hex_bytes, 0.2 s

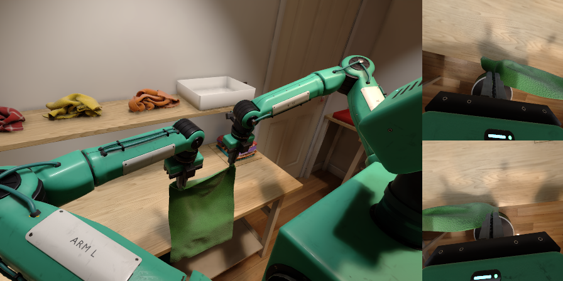R 109 464 652, -10 98 15, 83 0 56, 3. L -67 483 532, -10 98 16, 83 0 56, 4. Base. Camera 757, 3 51 86, 100 -7 0

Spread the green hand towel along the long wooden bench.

9208088487F884E803FFF91F80884280183F7FEFFF800800800
